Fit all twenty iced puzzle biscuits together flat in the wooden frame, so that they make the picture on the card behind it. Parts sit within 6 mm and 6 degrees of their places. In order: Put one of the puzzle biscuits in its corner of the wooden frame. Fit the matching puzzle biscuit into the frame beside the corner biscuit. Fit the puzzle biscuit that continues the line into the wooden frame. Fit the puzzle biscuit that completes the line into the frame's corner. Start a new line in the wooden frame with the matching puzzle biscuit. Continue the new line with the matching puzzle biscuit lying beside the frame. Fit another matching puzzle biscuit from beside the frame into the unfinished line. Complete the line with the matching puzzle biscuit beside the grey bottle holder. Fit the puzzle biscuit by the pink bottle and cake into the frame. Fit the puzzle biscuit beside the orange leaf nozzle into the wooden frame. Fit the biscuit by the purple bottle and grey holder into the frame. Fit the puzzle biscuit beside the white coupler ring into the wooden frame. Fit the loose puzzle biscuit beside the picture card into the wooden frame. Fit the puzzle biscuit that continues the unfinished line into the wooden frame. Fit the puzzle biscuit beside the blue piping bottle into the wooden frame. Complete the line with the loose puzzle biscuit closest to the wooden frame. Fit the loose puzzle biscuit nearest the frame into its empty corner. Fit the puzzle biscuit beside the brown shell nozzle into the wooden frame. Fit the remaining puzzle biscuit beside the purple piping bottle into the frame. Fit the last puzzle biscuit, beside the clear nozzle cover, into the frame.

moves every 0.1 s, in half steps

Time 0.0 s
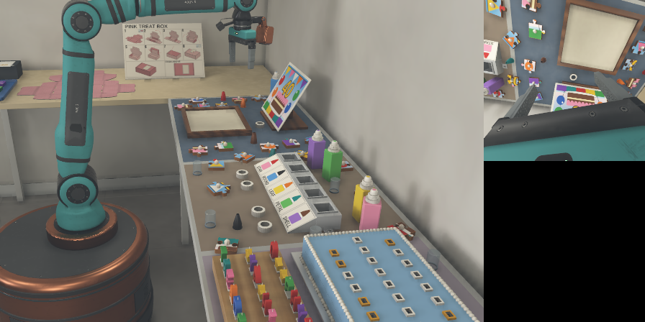C524 R501605707500600500444500583110

R497498500
B501495500
B502483500
B505467500
B507453501
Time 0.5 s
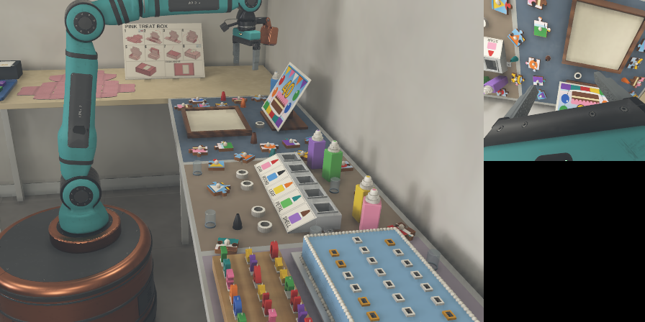C524 R507605701500600500444500583110

B508446501
B507445501
B506451500
B505462500
B503477500
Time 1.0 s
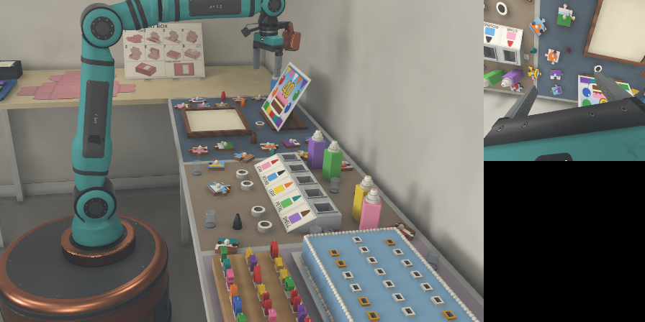C524 R524605682500600500444500583110

hold
hold
hold
hold
hold
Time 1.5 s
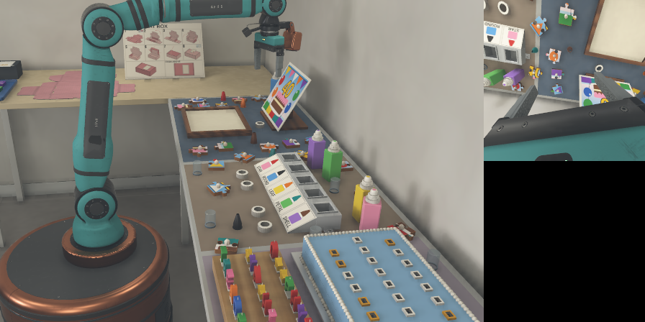C524 R524605682500600500443500583110

hold
hold
R517498500500500500460
R539498499500500500460
R570502498500502500460
R586510496500502500460
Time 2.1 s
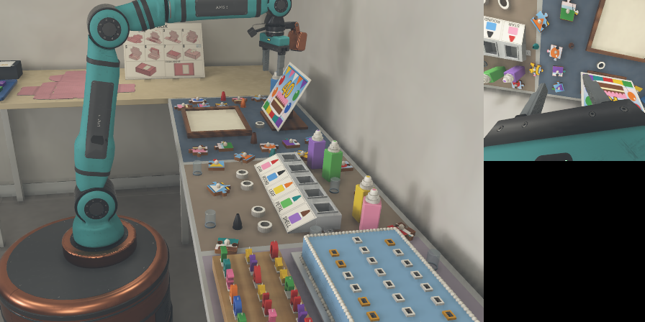C524 R530605682500600500444500583059

R586542496500504500467
R575578497
R552608499499504498500
R534622499499504498500
R520628500500504497500
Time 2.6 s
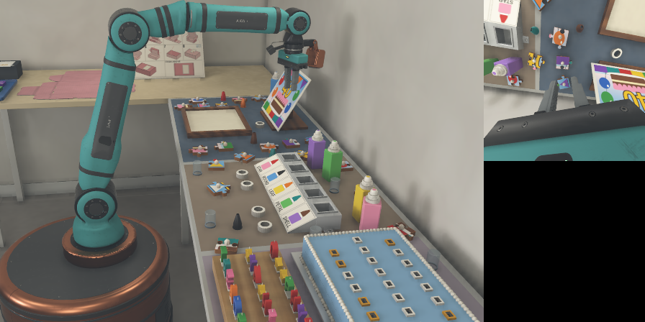C524 R545622681499600500446500584026

R512630499502504499500
R506626501502504499500
R503616500
R500602500499502498500
R500584500499502498500
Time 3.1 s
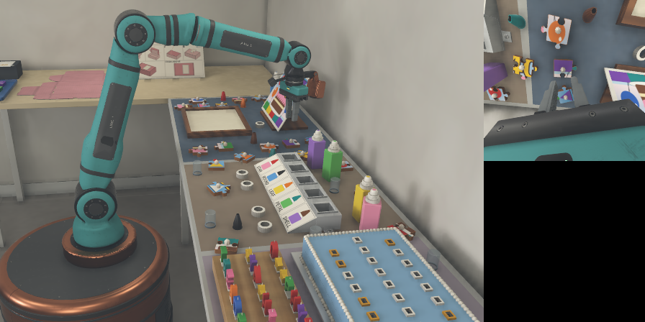C524 R548650681500600500448500585026

R497564500
R497546500
R497524500
hold
hold
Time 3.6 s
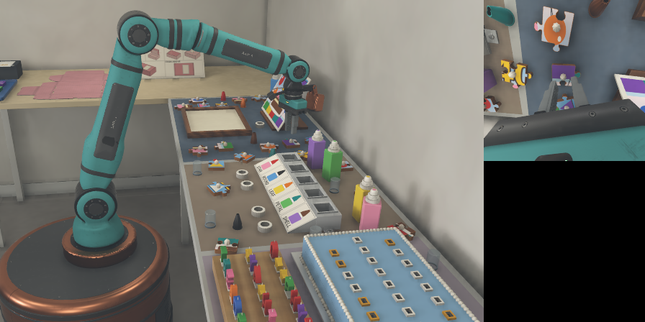C524 R548660681500600500449500586026

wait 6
R496496501
R496494501
hold
hold
hold
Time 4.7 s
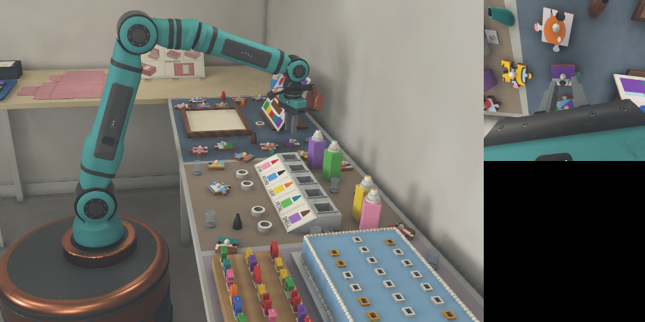C524 R547660681500600500449500586026

R500506500
R503516500
R504528499
R504534499
R502534499
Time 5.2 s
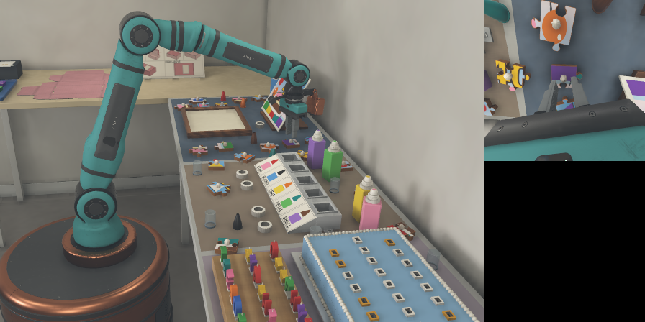C524 R548665681500600500449500586026

R499530498
R497522500
R497514500
R498506501
R498502501
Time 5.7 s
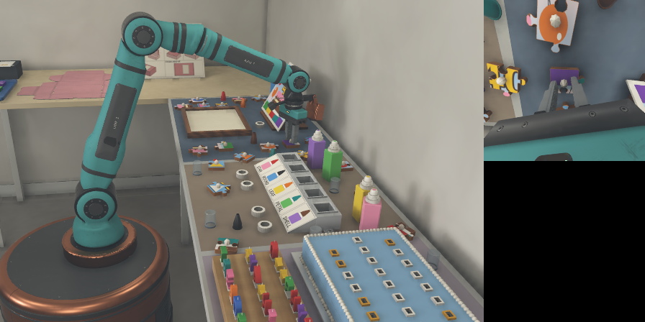C524 R548669681500600500449500586026

hold
R497498500500500500484
hold
hold
R498498501500500500497
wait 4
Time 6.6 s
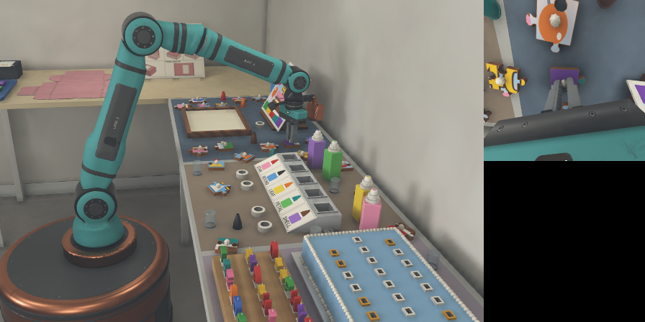C524 R549669681500600500449500586012

R497478500
R497454500
R497424500
R496402501
R494384502500502500500
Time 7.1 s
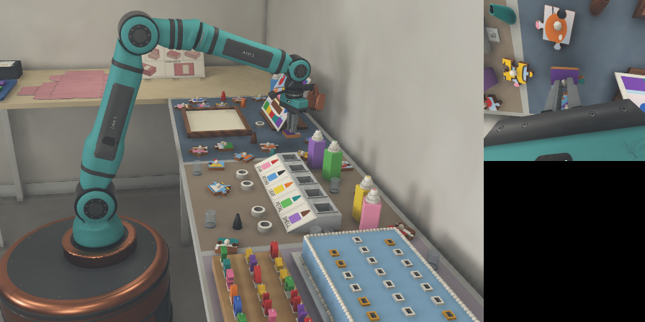C524 R548657681500600500449500586012

R488370504
R476366505
R462370509500502500500
R435392516
R411418524500502500500
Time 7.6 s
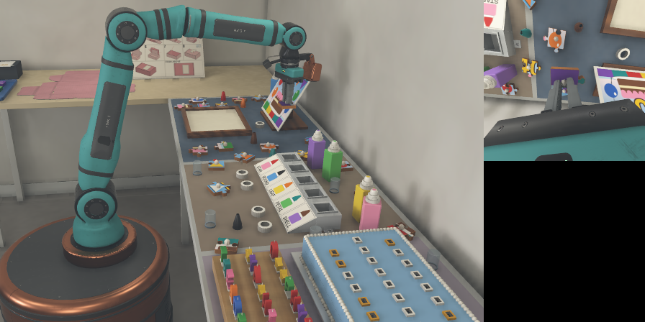C524 R541630683500600500450500587012

R385452530500502500500
R375478533
R368494533500502500500
R366498535500502500500
R366498535500504500500
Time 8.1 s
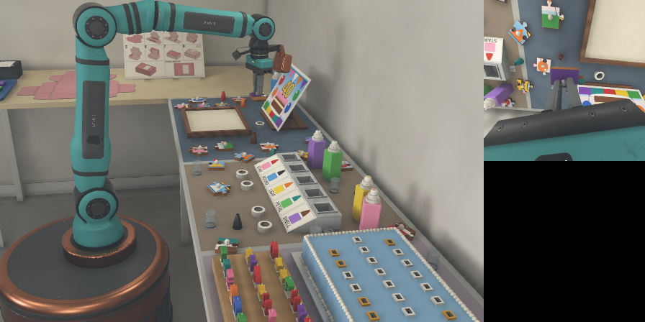C524 R514626690501600500451501587012

R366496535
R368498533
R368498533501502502500
R368498533
R368500533501502502500
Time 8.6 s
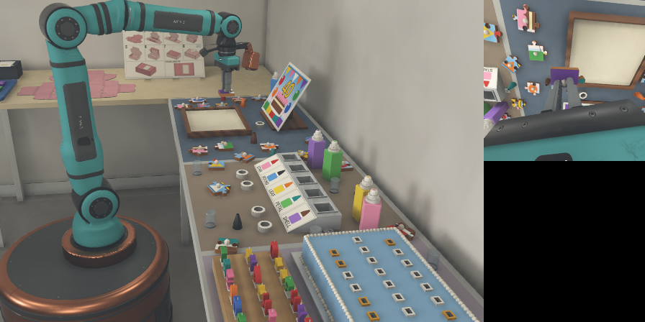C524 R485626697501600500453501588012

R372512533501502502500
R380532529501504502500
R405566523
R430596517
R458614511500502500500
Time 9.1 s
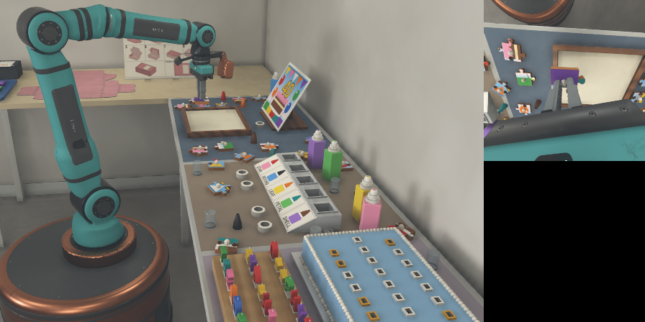C524 R463639703500600500455500589012

R475614506
R486602501
R492586499
R496566498
R499546498
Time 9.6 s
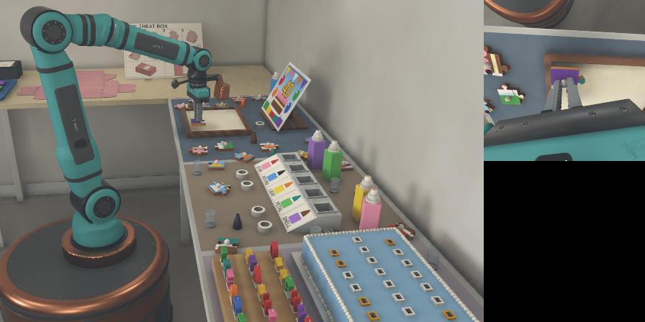C524 R461659703500600500455501589012

R500526500
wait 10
R499498498
hold
hold
R499500498
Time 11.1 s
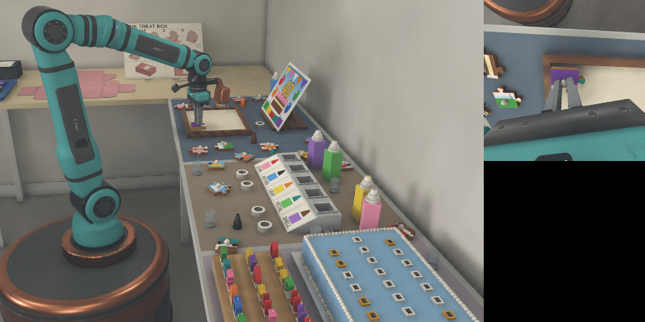C524 R461662703500600500455500589012

R496502498500502500500
R494504499
R494508499
R497510500
R499512498
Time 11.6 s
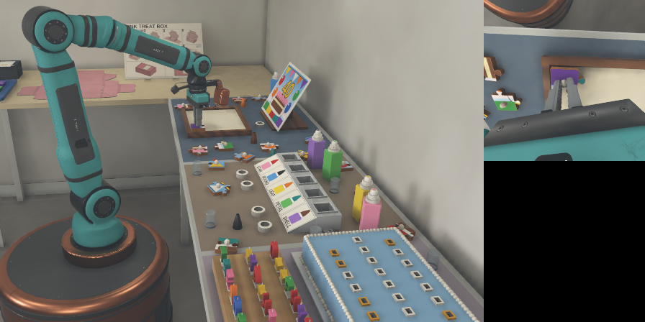C524 R461664703500600500456500590012

R499510498
R499510498
R499508498
R499506498
hold
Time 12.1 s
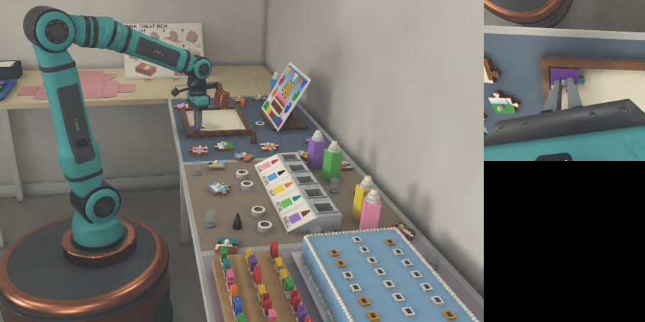C524 R461666703500600500456500590012

hold
R497500500500500500515
hold
hold
R500498500
R500496500
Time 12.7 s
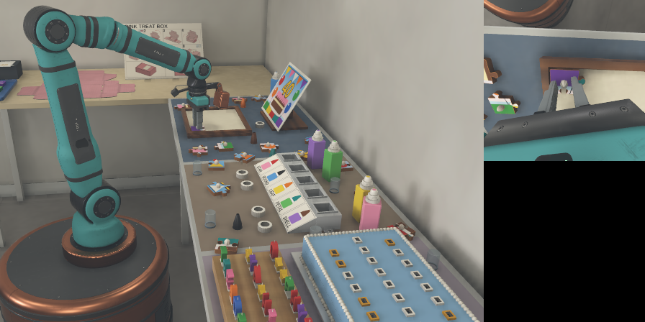C524 R460666703500600500456500590027

R500480500
R498462504
R496448525
R493448555
R493458588
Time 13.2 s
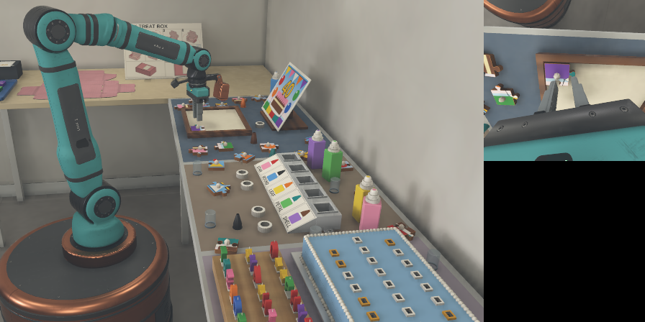C524 R460658709500600500456501590027

R491470609
R489480623
R490484627
R488490628
R488492628
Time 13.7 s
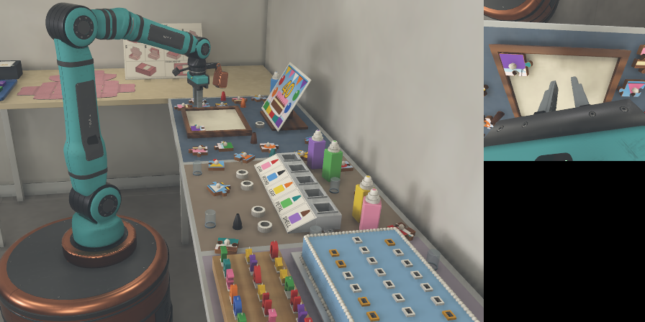C524 R458654736501600499456501590027

R488496628
R490496627
R490498627
R490498627
R490498627
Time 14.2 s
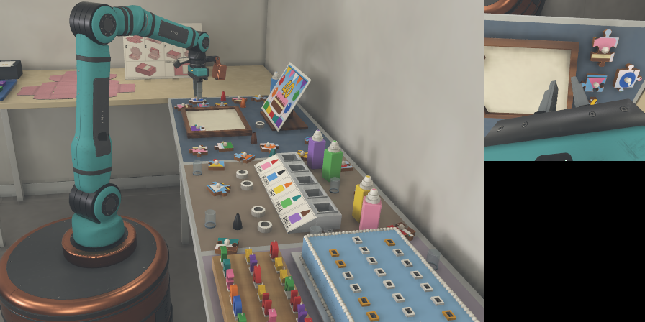C524 R456654764500600499456501590027

R490500627503502500500
R489500626
R490502624
R488502618
R491506609
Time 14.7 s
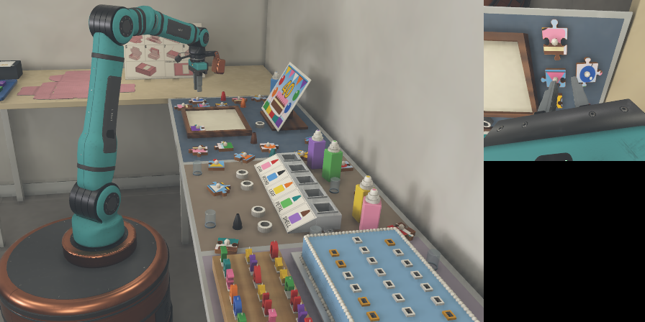C524 R454655792500600499457501590027

R491508592
R495514574
R496520545
R498524521
R500518503
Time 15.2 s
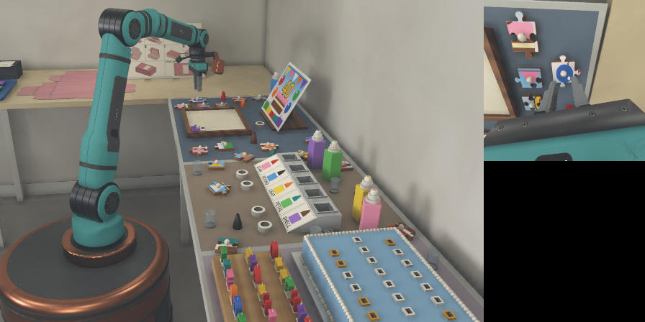C524 R453659805500600500457500590027

hold
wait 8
R500496497
hold
hold
R498506497
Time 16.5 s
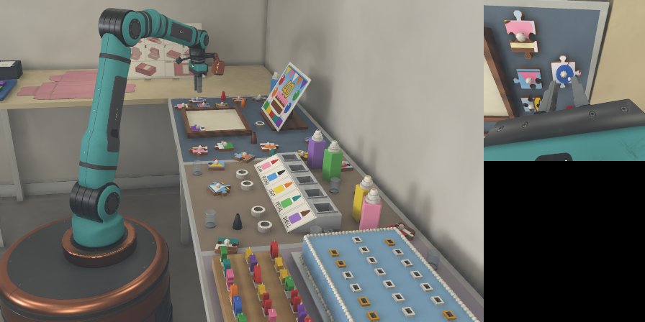C524 R453660804500600500457500590027

R496516495
R496526495
R498532494
R499532496
R500530497
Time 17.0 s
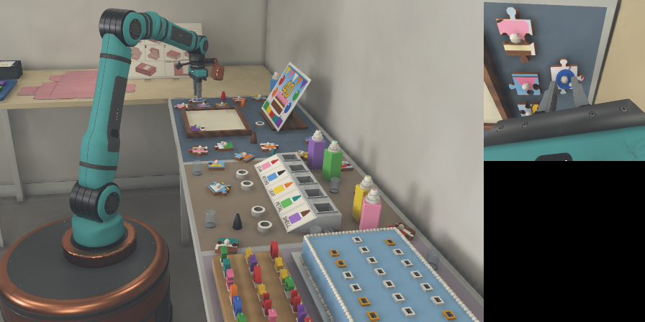C524 R452666804500600500457500590027

R499522498
R499514498
R499506498
R500502497
hold
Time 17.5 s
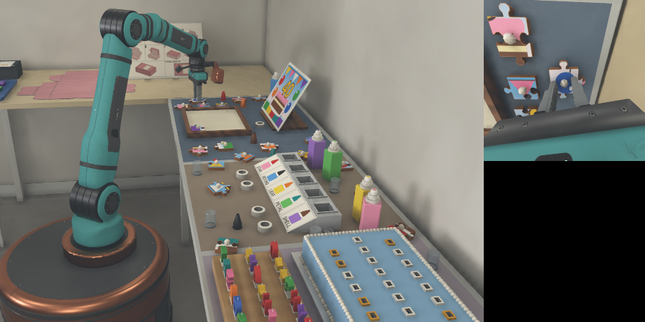C524 R452670804500600500457500590027

R500498497500500500484
hold
hold
R499496498500500500497
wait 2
R500498497500500500496
R500498497500500500508
hold
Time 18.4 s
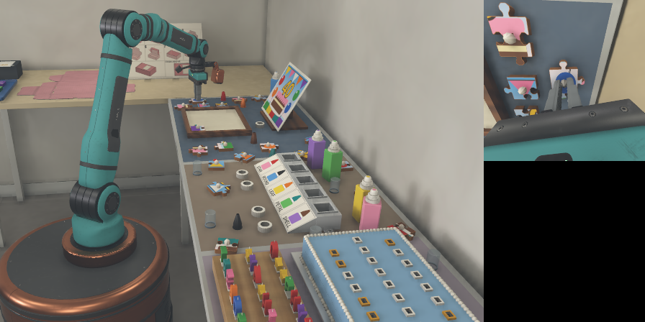C524 R452670804500600500457500590012

hold
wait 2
R499478498
R499456496
R500426490
R504412475
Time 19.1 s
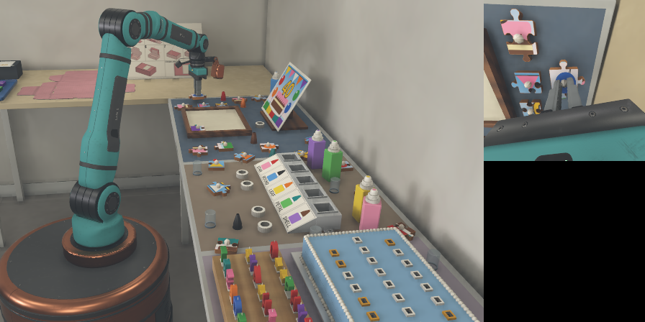C524 R452662803500600500457500590012

R513422440
R520444403500502500500
R525468377
R527478368500504500500
R528486367
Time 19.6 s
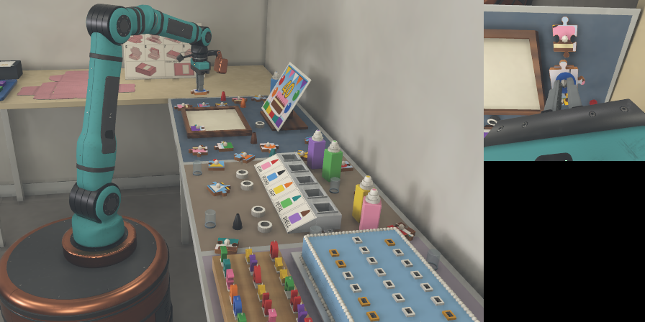C524 R457652781500600500458500591012

R530490366
R529494364500502500500
R527496363
R527496363499504498500
R527498365
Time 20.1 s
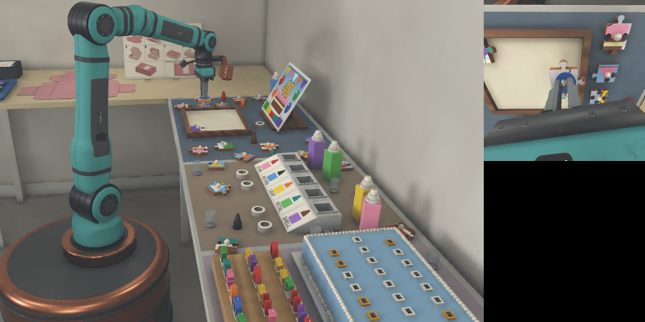C524 R464652752500600501460499592012

R527498365
R529502364498502501500
R529504364
R528506367500504500500
R527510373
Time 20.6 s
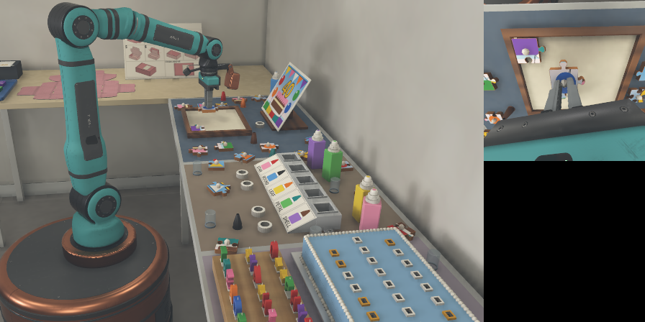C524 R470653723499600501462499592012

R525516382499502498500
R521526405
R516534428
R509538458
R503538480
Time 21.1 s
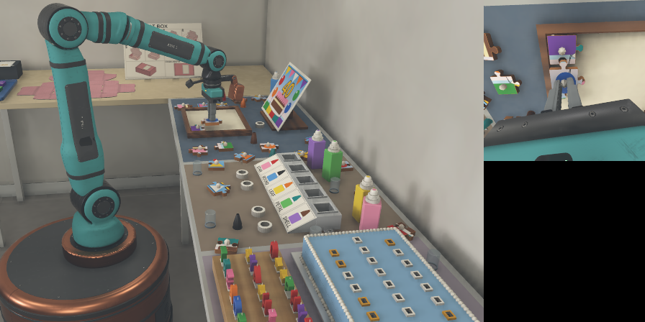C524 R474660706500600500462500593012

R501524494
hold
hold
R497498500500502500500
hold
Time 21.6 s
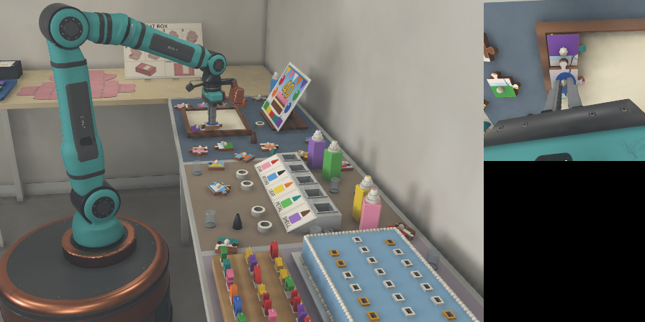C524 R474662706500600500463500593012

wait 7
R497498500
hold
hold
R500500500
R500502500
R500504500
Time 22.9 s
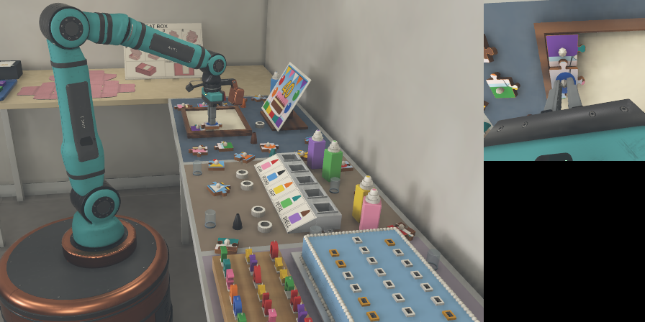C524 R474663706500600500463500593012

R497506500
R497508500
R499510498
R499510498
R499510498
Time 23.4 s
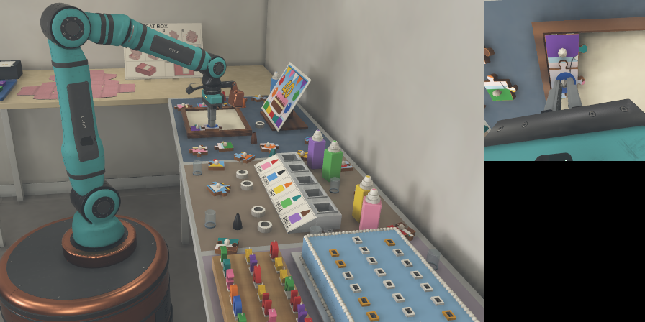C524 R474665706500600500463500593012

R499508498
R500506500
hold
hold
R499498498
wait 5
R497498500500500500515
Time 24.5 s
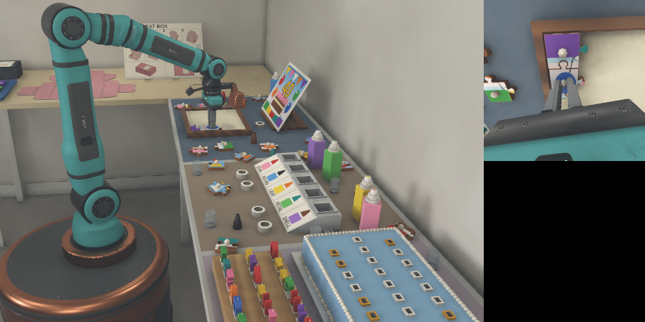C524 R474666706500600500463500593012

hold
hold
hold
R499488498
R499470498
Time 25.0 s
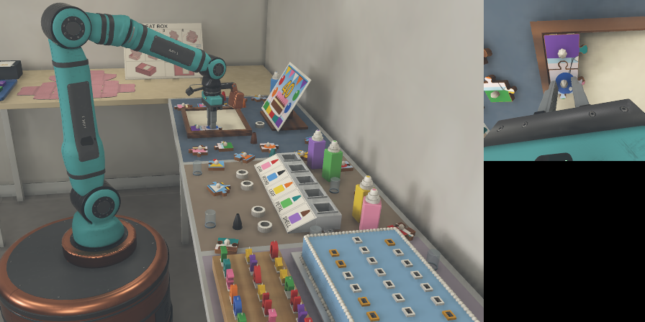C524 R474666706500600500463500593027

R502444496500496497500
R510418490500490497500
R522402476500482497500
R542398456500478497500
R559404439502474496500
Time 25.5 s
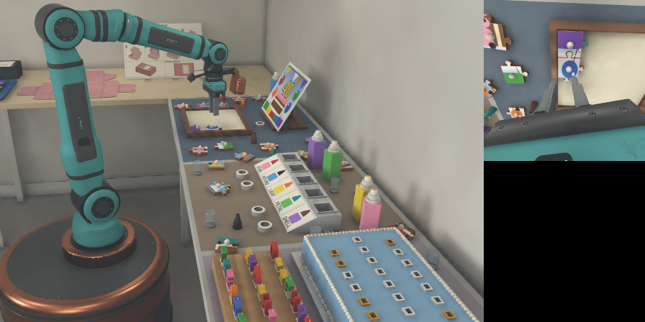C524 R477649703501600500455500589027

R576418424502472496500
R584432415502472496500
R588446410502470496500
R591456408504470495500
R593466404504468495500
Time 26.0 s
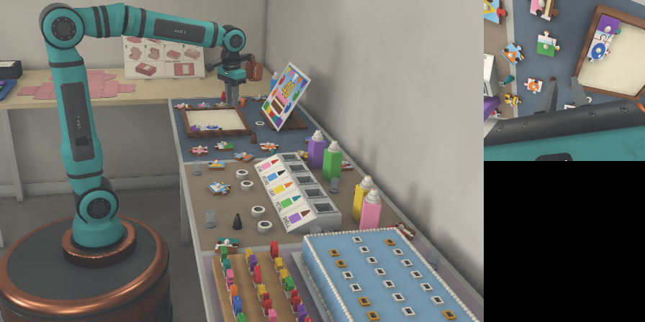C524 R495635685504600504437500577027

R594474402502468496500
R597480403502468496500
R596482404502468496500
R596486401504466495500
R594488402504466495500
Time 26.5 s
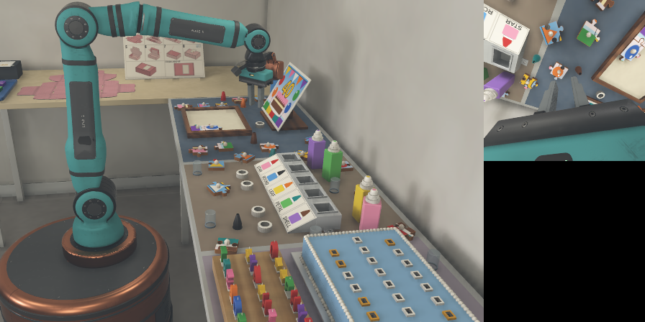C524 R516630664505600508420499560027

R594492402504466495500
R596494404505466496500
R594496402505466496500
R594498402503466498500
R593498404503466498500
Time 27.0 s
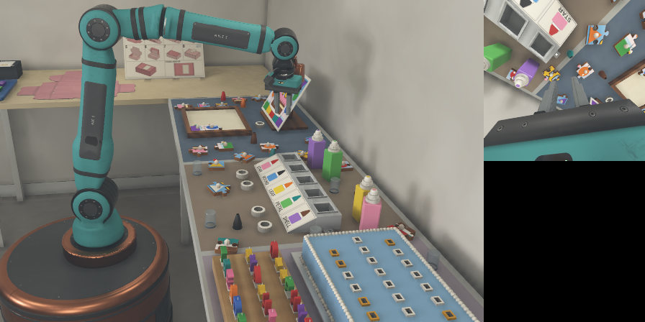C524 R538629642505599513407500537027

R594498405503466498500
R593498404505466496500
R593500404506466498500
R593500404504468499500
R593500404504468499500
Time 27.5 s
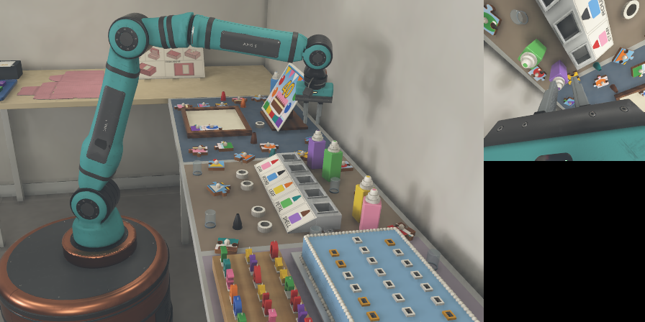C524 R559630621502598518401500511027

R593500404504468499500
R593502404504470499500
R593504404504470499500
R591504405503472500500
R586506408503474500500
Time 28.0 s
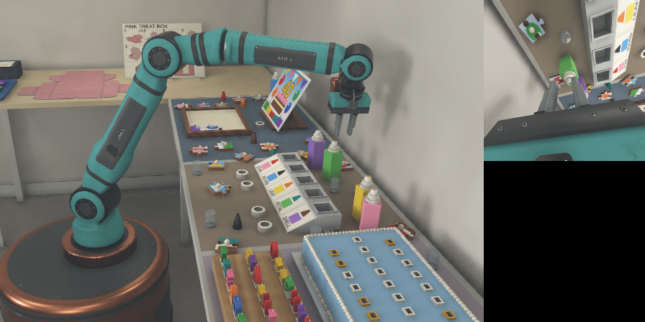C524 R580631600497598522401500488027

R578508417503478500500
R566510431503482500500
R551510445502486499500
R537510463500490500500
R523510473500492500500
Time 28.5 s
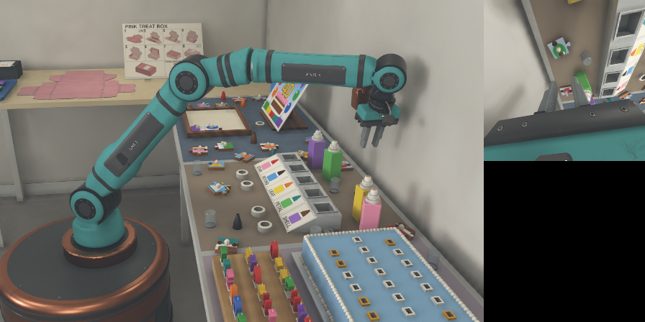C524 R594633585494597523403500475027

R510506487500496500500
hold
hold
hold
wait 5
R497496502
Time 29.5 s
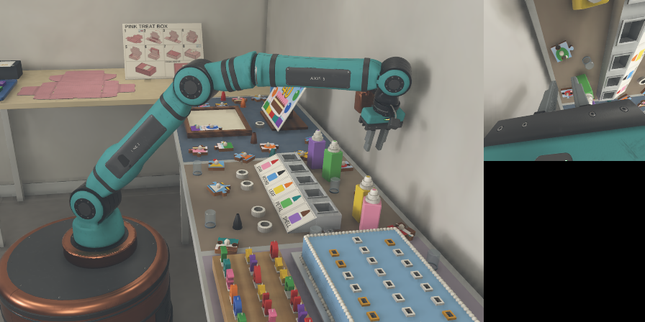C524 R596634584493597523404500473027

hold
hold
R496496501
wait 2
R497516502
R497540502
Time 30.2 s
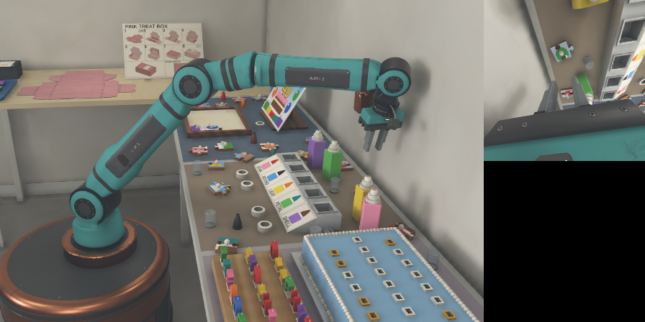C524 R596636584494597523404500473027

R497568502
R498584501
R497588500
R497582500
R497564500
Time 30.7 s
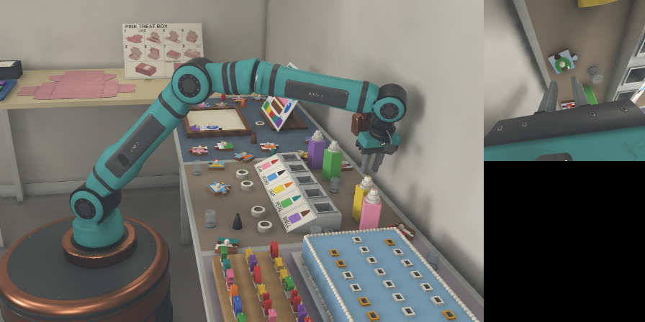C524 R596654584493597523404500473027

R498546501
R498526501
hold
hold
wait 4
R497506500
